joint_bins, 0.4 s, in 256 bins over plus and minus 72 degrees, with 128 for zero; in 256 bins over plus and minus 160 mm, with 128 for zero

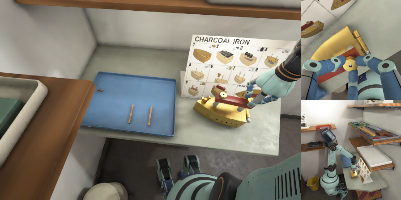R joints 41 -4 121 9 55 128, 262 -221 160, 0 -1 -100, -99 -12 0, 19, tips 0 -19 146, 15 9 146, -11 12 145. Torso joints 162. Base. Head -7 59. Camera 48 202 597, 51 -6 -86, -11 -99 0

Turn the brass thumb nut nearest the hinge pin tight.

128 128 128 128 128 128 49 127 110 136 151 138 140 115 150 140 128 128 128 128 128 128
